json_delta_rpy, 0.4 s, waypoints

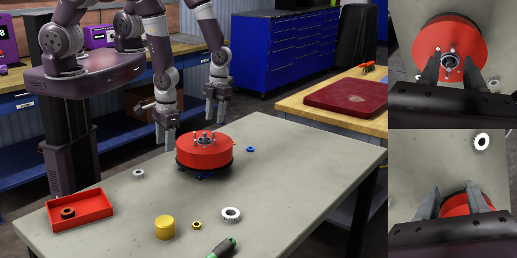R 359 -113 155, -8 3 -100, -83 55 8, 49. L 451 102 180, -5 -14 -99, 94 -35 0, 42. Base. Camera 869 -1058 668, -36 84 -40, 92 39 -1

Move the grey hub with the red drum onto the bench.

{"right": {"position": {"x": 53.5, "y": 113.5, "z": 25.8}, "rotation": {"roll": 6.0, "pitch": -8.8, "yaw": 12.1}}, "left": {"position": {"x": -0.2, "y": 0.5, "z": 0.1}}, "base": {"forward": 0.1, "left": 0.0, "turn_left": 0.0}}
